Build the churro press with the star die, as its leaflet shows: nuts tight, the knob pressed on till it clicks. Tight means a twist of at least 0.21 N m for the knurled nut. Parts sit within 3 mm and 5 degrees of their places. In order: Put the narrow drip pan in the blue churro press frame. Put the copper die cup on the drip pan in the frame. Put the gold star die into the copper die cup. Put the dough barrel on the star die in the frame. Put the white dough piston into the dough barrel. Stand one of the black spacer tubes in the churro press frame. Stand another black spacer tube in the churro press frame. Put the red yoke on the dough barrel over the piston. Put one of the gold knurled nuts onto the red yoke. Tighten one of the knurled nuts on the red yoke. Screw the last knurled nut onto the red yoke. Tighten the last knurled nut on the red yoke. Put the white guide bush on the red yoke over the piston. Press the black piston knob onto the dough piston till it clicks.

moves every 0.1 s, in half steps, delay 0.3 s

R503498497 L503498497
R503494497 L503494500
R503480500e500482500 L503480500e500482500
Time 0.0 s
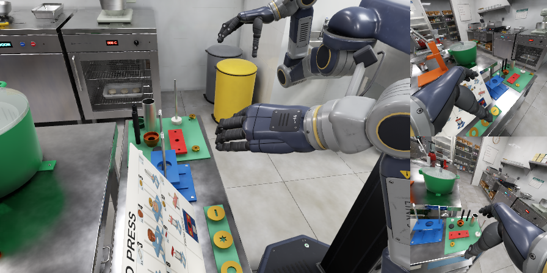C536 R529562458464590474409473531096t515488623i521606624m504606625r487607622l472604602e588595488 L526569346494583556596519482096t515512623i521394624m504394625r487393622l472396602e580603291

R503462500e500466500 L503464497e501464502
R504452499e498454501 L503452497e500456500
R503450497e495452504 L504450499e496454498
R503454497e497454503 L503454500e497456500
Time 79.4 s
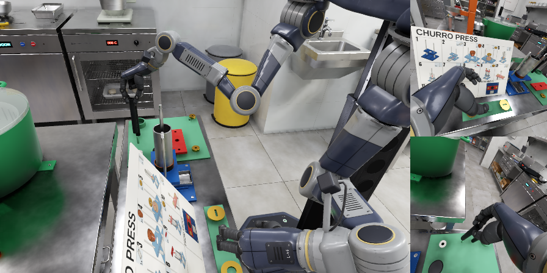C536 R442609454491598481403496524008t515535625i525559625m506558625r490542556l478542551e536597435 L524613329479567571596500528059t515491624i523416625m506416625r490459566l479461560e578615363

R522422431501466502500t501515495i498492497m500493497
R525424431503468500500
R528426428502468499500t502517494i498491497
R531430426500466500500m500492496
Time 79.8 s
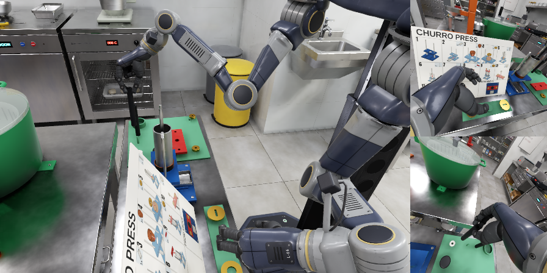C536 R445591439495598480400495498008t515535625i525559625m506558625r490543556l478542551e530589430 L524613329479567572596500528059t515491624i523416625m506416625r490459566l479461560e578614363

R534432426500466500500
R537434423500468500500t502518494i497490497
R542440422500468500500e497458466
R547444423502466499500
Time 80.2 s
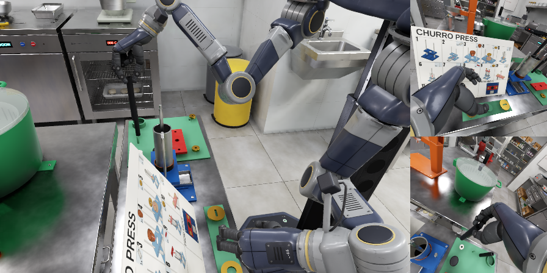C536 R452575423500598481404494473008t515536624i525559625m507559625r490543556l478542551e526580425 L524613329479567572596500528059t515491624i523416625m506416625r490459566l479461560e578614363

R553450423502466499500
R558458424500468500500
R562472428500472500500
R563492438500478500500
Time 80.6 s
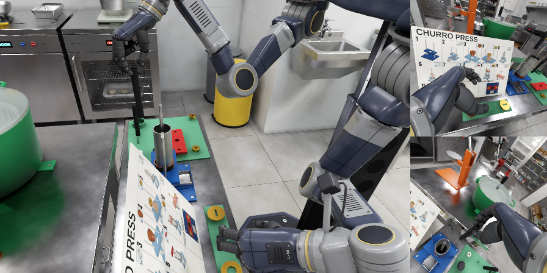C536 R460564408504598483412495452008t515536625i524559626m507559625r490543556l478542551e526573419 L524613329479567572596500528059t515491624i523416625m506416625r490459566l479461560e578615363

R552508456498486501500
R531522478
R516520494
R506510500
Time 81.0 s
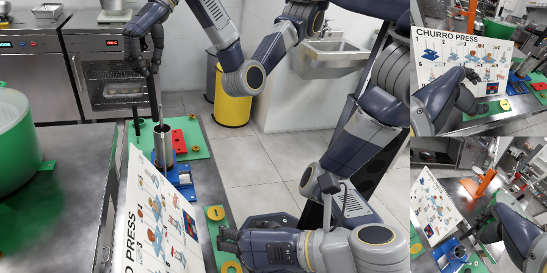C536 R475558390507599485425495434008t515536625i524559626m507559625r490543556l478542551e532572412 L524613329479567572596500528059t515491624i523416625m506416625r490459566l479461560e578615363

hold
hold
hold
hold
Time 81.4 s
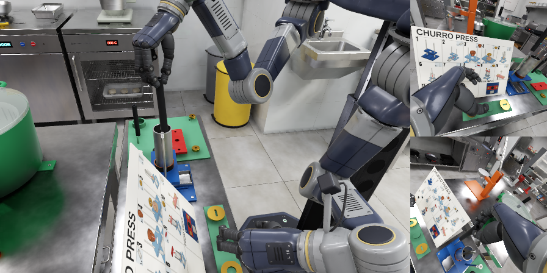C536 R477562388507599484426495433008t515536625i524559626m507559625r490543556l478542551e535575412 L524613329479567572596500528059t515491624i523416625m506416625r490459566l479461560e578615363

hold
R501498504
R502498506
hold
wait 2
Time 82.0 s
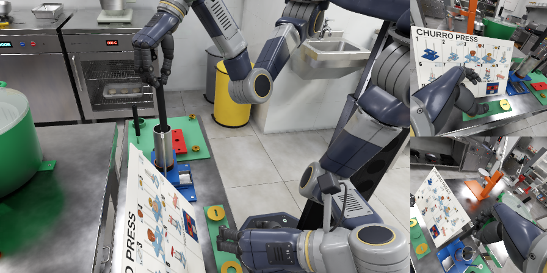C536 R477561388507599484426495433008t515536625i524559626m507559625r490543556l478542551e534575412 L524613329479567572596500528059t515491624i523416625m506416625r490459566l479461560e578615363

R501502502503500503500
R503504503502500506500
R503504503502500506500
R504504502502500506500
hold
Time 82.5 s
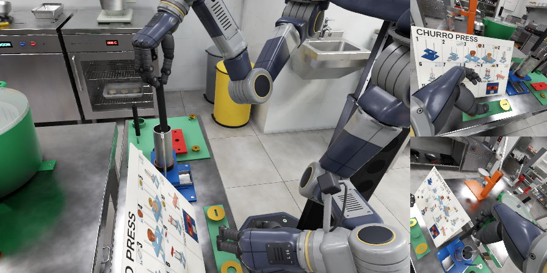C536 R477562388506599486426494433008t515536625i524559626m507559625r490543556l478542551e535576412 L524613329479567572596500528059t515491624i523416625m506416625r490459566l479461560e578615363

hold
hold
R500498503
R500500503
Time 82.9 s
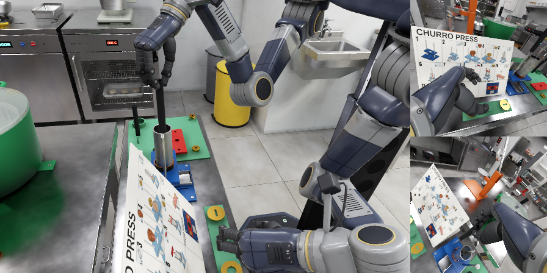C536 R478563388503599487426493433008t515536625i524559626m507559625r490543556l478542551e536577413 L524613329479567572596500528059t515491624i523416625m506416625r490459566l479461560e578615363

R500506503
R503510503
R503510503e509506498
R503510503
